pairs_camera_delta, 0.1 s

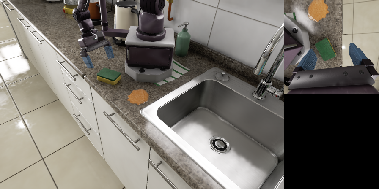R -170 -141 796, 31 87 39, -69 48 -54, 94. Camera 1449, 2 -75 -66

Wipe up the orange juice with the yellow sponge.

position x=+6 y=+3 z=+27 rotation rx=-1.7 ry=-6.3 rz=-7.2
